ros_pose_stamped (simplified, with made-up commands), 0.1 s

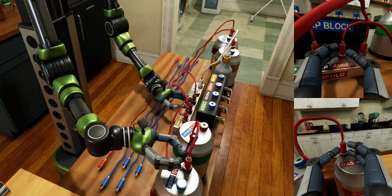R 688 -427 239, 99 -14 1, -14 -99 4, 16, tips 0 -15 142, 12 18 146, -12 18 146. L 603 -26 81, 98 -21 2, -21 -98 -2, 18, tips 0 15 142, 12 -20 146, -12 -19 147. Base. Camera 760 -804 747, -31 71 -63, 92 40 0
right_pose: {position: {x: 0.6884, y: -0.4267, z: 0.2386}, orientation: {x: 0.703, y: -0.036, z: 0.707, w: 0.064}}
right_gripper: {position: 0.0160}
right_thumb: {thumb_x: 0.0000, thumb_y: -0.0150, thumb_z: 0.1420}
right_index: {index_x: 0.0115, index_y: 0.0185, index_z: 0.1463}
right_middle: {middle_x: -0.0115, middle_y: 0.0179, middle_z: 0.1456}
left_pose: {position: {x: 0.6026, y: -0.0261, z: 0.0809}, orientation: {x: 0.695, y: -0.081, z: 0.711, w: 0.066}}
left_gripper: {position: 0.0178}
left_thumb: {thumb_x: 0.0000, thumb_y: 0.0153, thumb_z: 0.1424}
left_index: {index_x: 0.0115, index_y: -0.0199, index_z: 0.1463}
left_middle: {middle_x: -0.0115, middle_y: -0.0195, middle_z: 0.1468}
base: {forward: 0.0000, left: 0.0000, turn_left: 0.000}

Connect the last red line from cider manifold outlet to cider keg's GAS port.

right_pose: {position: {x: 0.6616, y: -0.4226, z: 0.2506}, orientation: {x: 0.703, y: -0.036, z: 0.708, w: 0.065}}
right_gripper: {position: 0.0243}
right_thumb: {thumb_x: 0.0000, thumb_y: -0.0206, thumb_z: 0.1446}
right_index: {index_x: 0.0115, index_y: 0.0209, index_z: 0.1463}
right_middle: {middle_x: -0.0115, middle_y: 0.0214, middle_z: 0.1466}
left_pose: {position: {x: 0.5756, y: -0.0203, z: 0.0929}, orientation: {x: 0.694, y: -0.081, z: 0.712, w: 0.066}}
left_gripper: {position: 0.0238}
left_thumb: {thumb_x: 0.0000, thumb_y: 0.0204, thumb_z: 0.1444}
left_index: {index_x: 0.0115, index_y: -0.0218, index_z: 0.1463}
left_middle: {middle_x: -0.0115, middle_y: -0.0215, middle_z: 0.1463}
base: {forward: 0.0001, left: 0.0000, turn_left: 0.000}
